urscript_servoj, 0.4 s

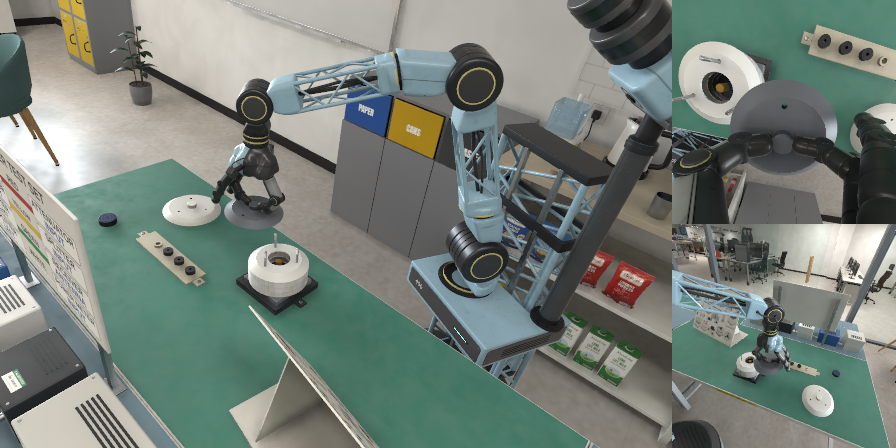R joints 13 14 -11 95 3 71 29, 630 -229 170, 1 0 -100, 59 -81 1, 22, tips 0 -25 157, 30 99 175, 0 20 159, -30 101 174. Torso joints 291. Base. Camera 904 725 826, -39 -72 -57, -91 40 12
servoj([0.2248, 0.2451, -0.1894, 1.6584, 0.0468, 1.2337, 0.5143])
rq_move(218)
set_thumb([0.000, -0.025, 0.157])
set_index([0.030, 0.099, 0.175])
set_middle([0.000, 0.020, 0.159])
set_ring([-0.030, 0.101, 0.174])
set_torso([0.291])
set_base([0.000, 0.000, 0.0000])

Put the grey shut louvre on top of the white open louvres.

servoj([0.0854, 0.1415, -0.1554, 1.7678, 0.0256, 1.2336, 0.8760])
rq_move(242)
set_thumb([0.000, -0.020, 0.154])
set_middle([0.000, 0.010, 0.155])
set_ring([-0.030, 0.099, 0.175])
